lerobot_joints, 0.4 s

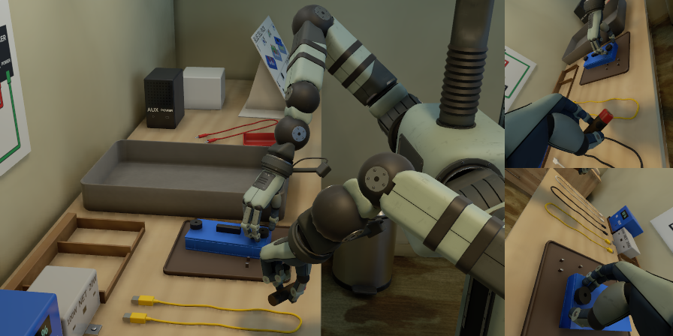R joints 137 26 55 133 35 8 -31, 395 -27 47, -1 -1 -100, 71 70 -2, 36, tips 12 15 104, 20 65 105, 5 64 104, -8 34 53. L joints 151 81 58 128 68 -25 -83, 380 267 111, 0 0 -100, -64 77 0, 5, tips 13 -27 104, 13 -52 105, 5 -38 53, -8 -37 47. Torso joints 555. Base. Camera 470 987 630, -5 -91 -40, -100 5 1
{"right_j1.pos": 136.6, "right_j2.pos": 26.3, "right_j3.pos": 55.1, "right_j4.pos": 132.8, "right_j5.pos": 35.1, "right_j6.pos": 8.0, "right_j7.pos": -31.0, "right_grip.pos": 45, "right_thumb_x.pos": 12.4, "right_thumb_y.pos": 15.0, "right_thumb_z.pos": 104.2, "right_index_x.pos": 20.5, "right_index_y.pos": 64.6, "right_index_z.pos": 104.9, "right_middle_x.pos": 5.3, "right_middle_y.pos": 63.6, "right_middle_z.pos": 104.5, "right_ring_x.pos": -8.1, "right_ring_y.pos": 33.8, "right_ring_z.pos": 52.9, "left_j1.pos": 151.5, "left_j2.pos": 81.0, "left_j3.pos": 57.7, "left_j4.pos": 127.9, "left_j5.pos": 67.9, "left_j6.pos": -24.7, "left_j7.pos": -82.7, "left_grip.pos": 6, "left_thumb_x.pos": 12.5, "left_thumb_y.pos": -27.4, "left_thumb_z.pos": 103.7, "left_index_x.pos": 12.9, "left_index_y.pos": -51.9, "left_index_z.pos": 104.7, "left_middle_x.pos": 5.4, "left_middle_y.pos": -37.8, "left_middle_z.pos": 52.5, "left_ring_x.pos": -8.4, "left_ring_y.pos": -36.6, "left_ring_z.pos": 46.6, "t1.pos": 554.9, "forward.pos": 0.0, "left.pos": 0.0, "turn_left.pos": 0.0}

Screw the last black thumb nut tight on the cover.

{"right_j1.pos": 129.4, "right_j2.pos": 31.4, "right_j3.pos": 52.6, "right_j4.pos": 117.6, "right_j5.pos": 21.9, "right_j6.pos": -24.7, "right_j7.pos": -84.7, "right_grip.pos": 47, "right_thumb_x.pos": 12.5, "right_thumb_y.pos": 13.8, "right_thumb_z.pos": 104.2, "right_index_x.pos": 20.4, "right_index_y.pos": 65.1, "right_index_z.pos": 104.9, "right_middle_x.pos": 5.3, "right_middle_y.pos": 64.5, "right_middle_z.pos": 105.5, "right_ring_x.pos": -8.1, "right_ring_y.pos": 33.6, "right_ring_z.pos": 54.9, "left_j1.pos": 151.5, "left_j2.pos": 81.0, "left_j3.pos": 57.7, "left_j4.pos": 127.9, "left_j5.pos": 68.0, "left_j6.pos": -24.7, "left_j7.pos": -82.8, "left_grip.pos": 0, "left_thumb_x.pos": 13.9, "left_thumb_y.pos": -42.6, "left_thumb_z.pos": 98.1, "left_index_x.pos": 15.9, "left_index_y.pos": -36.8, "left_index_z.pos": 98.7, "left_middle_x.pos": 5.4, "left_middle_y.pos": -37.9, "left_middle_z.pos": 52.5, "left_ring_x.pos": -8.4, "left_ring_y.pos": -36.6, "left_ring_z.pos": 46.7, "t1.pos": 555.0, "forward.pos": 0.0, "left.pos": 0.0, "turn_left.pos": 0.0}
